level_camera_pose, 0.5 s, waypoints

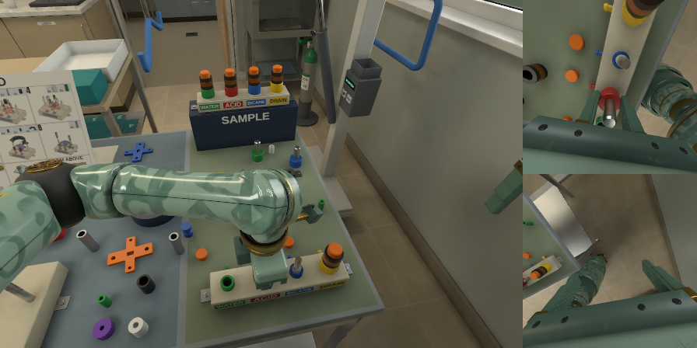R 397 286 220, 0 100 0, 100 0 -9, 110. L 3 454 200, 0 100 0, 21 0 -98, 35. Base. Head 5 45. Camera 1365, 0 71 71, 100 0 0
R599572305500600500600500491110 L501614300500600500521500402035 B500500500 E500500

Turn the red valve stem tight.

L501614300500600500507500400045
